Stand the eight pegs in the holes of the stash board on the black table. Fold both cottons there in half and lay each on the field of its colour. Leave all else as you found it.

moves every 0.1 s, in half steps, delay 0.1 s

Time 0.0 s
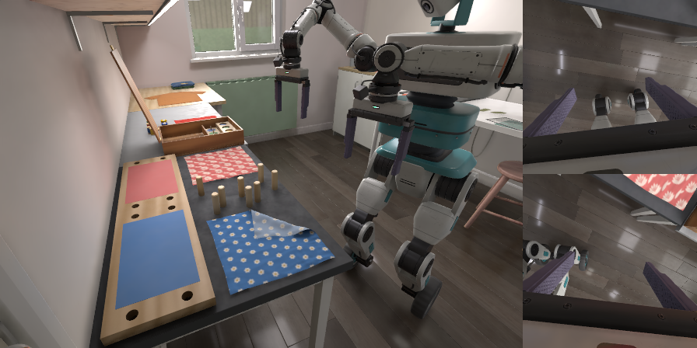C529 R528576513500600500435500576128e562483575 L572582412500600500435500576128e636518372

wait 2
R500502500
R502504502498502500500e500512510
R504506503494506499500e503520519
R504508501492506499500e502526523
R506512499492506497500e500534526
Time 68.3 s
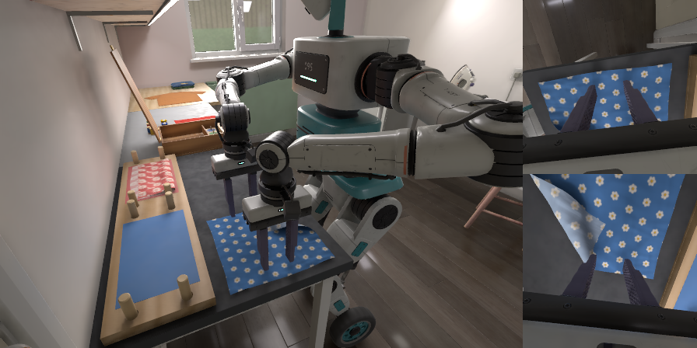C529 R484611398501600499408500462050e475537474 L507614356500600500407500462050e575532326

R513528504 L498518500
R525516508
R525506508
R515506507
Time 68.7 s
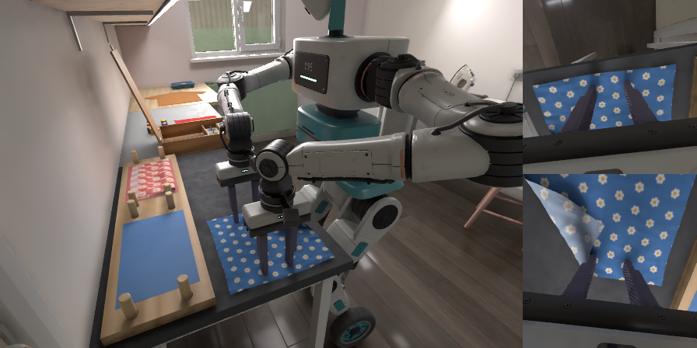C529 R488616399501600497407500462050e475541474 L507617356500600500407500462050e574532326

R508510503
hold
hold
hold
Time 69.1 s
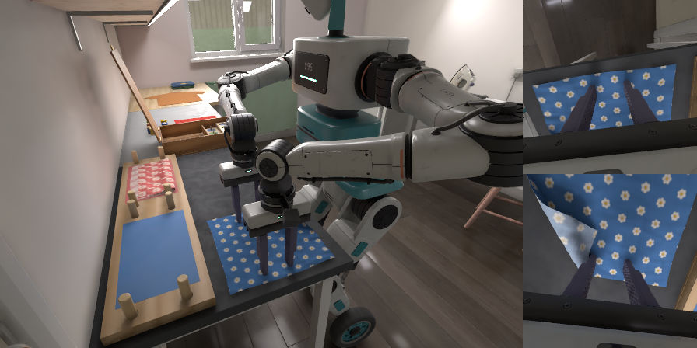C529 R489617400501600497407500462050e475541475 L507617356500600500407500462050e574532326

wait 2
R502506500500500500488 L502506498500500500488
R502504500
R502504500500500498490 L502504500500500500490
L502506500
L500506498500500500490
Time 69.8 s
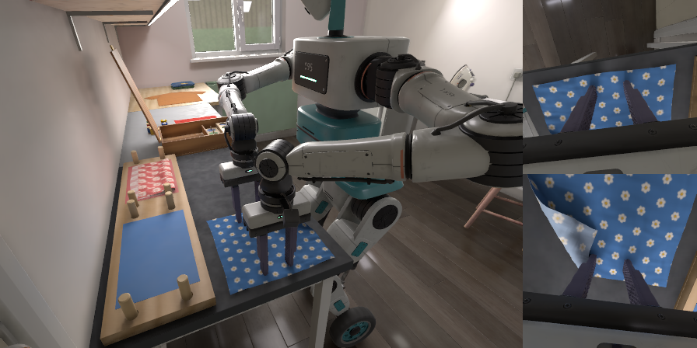C529 R489617400501600497407500462050e475541475 L507617356500600500407500462040e574532326

R500504500500500500490 L500506498500500500490
R500504500502500500490 L502504498500500500490
R500504500502500500490 L502506498
R500504500500500500490
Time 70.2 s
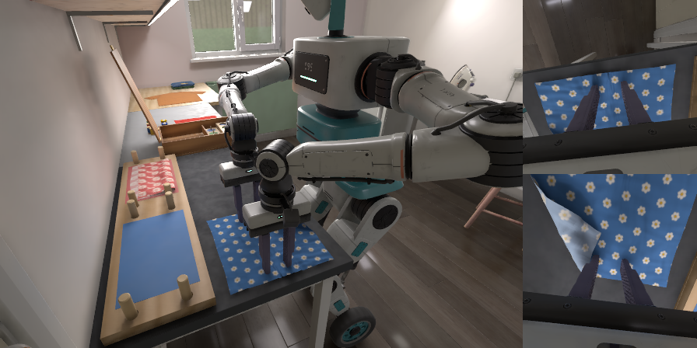C529 R489617400500600498407500462039e475541475 L507617356500600500407500462040e574532326

R500504500500500500490 L500506498500500500490
R500504500500500498490 L500504498500500500490
R502504500500500498490 L500506498500500500490
R500504500500500500490 L500506500500500500490
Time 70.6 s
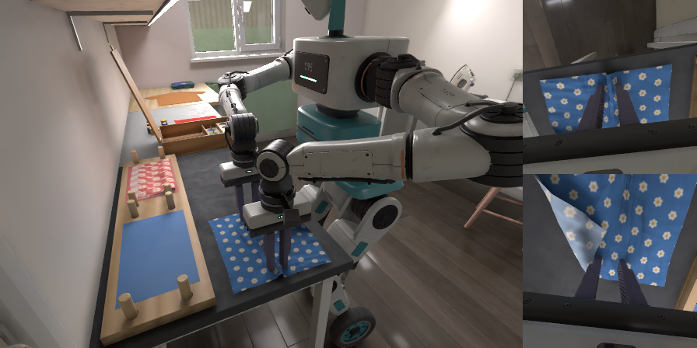C529 R489617400501600498407500462028e475541475 L507617356500600500407500462021e574532326

R500504500500500500490 L500504500500500500495
R500502500500500500490 L500502500500500500495
R500498500500500500495 L502500500500500500495
R500496500 L502498500
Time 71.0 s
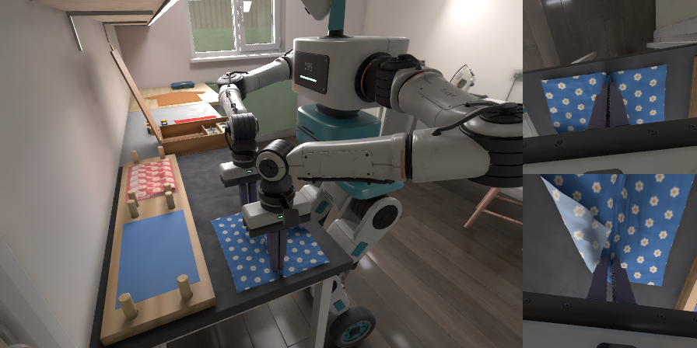C529 R489617400500600498408500462009e475541475 L507617355500600500407500462002e574532326

R500496500 L502496498
hold
L500500500
hold
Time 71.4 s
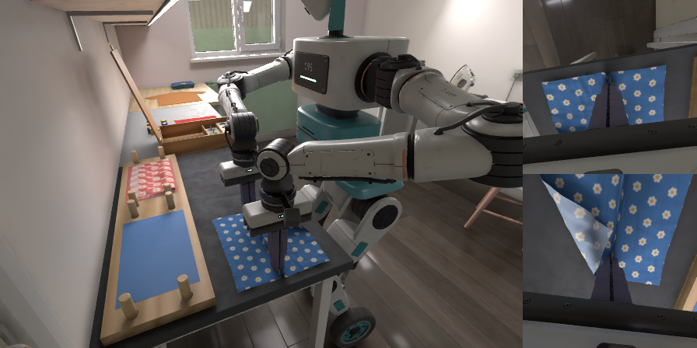C529 R489616400500600498408500462002e475541475 L507617355500600500407500462002e574532326

R500498500 L500498500
R500488500 L500488500
R500474500 L500474500
R500458500500502502500e496472497 L500458500498500502500
R500444500499500504500e494460501 L500444502497500504500
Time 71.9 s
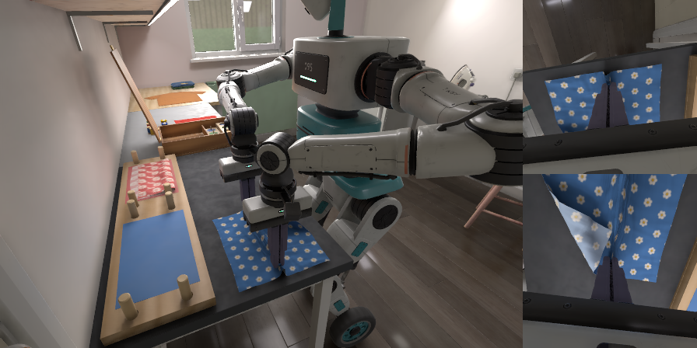C529 R489612400500600498407499462002e474540475 L507612355499600500407499462002e575531326

R500434500499500504500 L500432502
R500426500501500504500 L500426500499500504500
R498424500501500506500 L498424500499500506500
R494424499499500506500 L494426501497500506500
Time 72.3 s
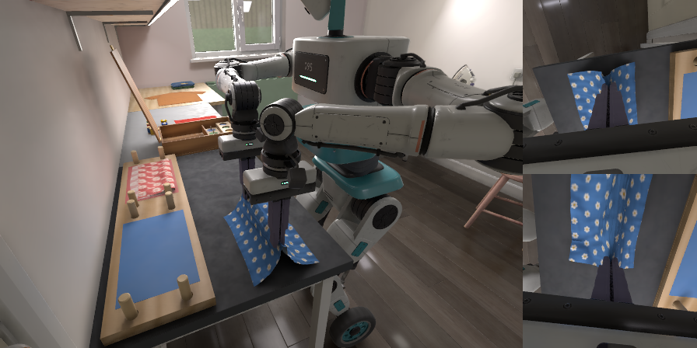C529 R489597400497600497407496462002e473531475 L507597356496600499407495463002e578528326

R484426499497500508500 L484428501497500508500
R473432502496500510500 L473432502496500510500
R465442500496498511500 L467440503494498511500
R462454500496498513500 L463452502494498511500
